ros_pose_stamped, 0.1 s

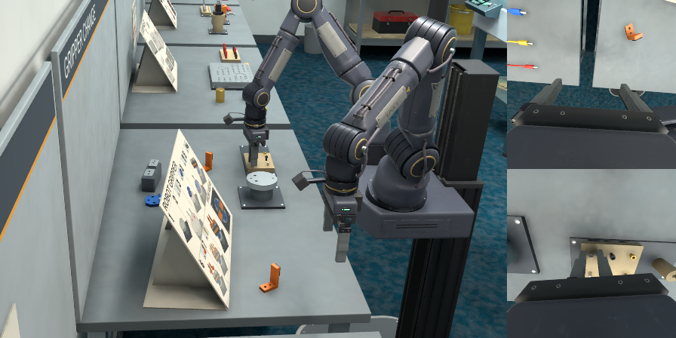R 404 -252 38, 0 0 -100, 14 -99 0, 20. L 321 502 207, 0 0 -100, 0 -100 0, 110. Base. Camera 649 1624 921, -12 -89 -43, -99 11 5
right_pose: {position: {x: 0.4040, y: -0.2516, z: 0.0383}, orientation: {x: 0.998, y: 0.069, z: 0.001, w: 0.000}}
right_gripper: {position: 0.0200}
left_pose: {position: {x: 0.3212, y: 0.5020, z: 0.2065}, orientation: {x: -1.000, y: 0.000, z: 0.001, w: 0.000}}
left_gripper: {position: 0.1100}
base: {forward: 0.0000, left: 0.0000, turn_left: 0.000}

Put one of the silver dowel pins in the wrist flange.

right_pose: {position: {x: 0.4035, y: -0.2510, z: 0.0378}, orientation: {x: 0.998, y: 0.069, z: 0.001, w: 0.000}}
right_gripper: {position: 0.0000}
left_pose: {position: {x: 0.3210, y: 0.5023, z: 0.2063}, orientation: {x: -1.000, y: 0.000, z: 0.000, w: 0.000}}
